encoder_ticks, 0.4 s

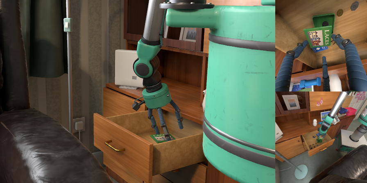R joints -33 57 39 63 -49 28 103, 695 305 90, 21 -29 -93, 44 88 -18, 97. Torso joints 110. Camera -642 167 574, 95 19 -23, 20 -98 2
1673,2701,2494,2767,1487,2370,3223,97,110

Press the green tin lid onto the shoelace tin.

1664,2748,2469,2729,1512,2383,3204,87,110
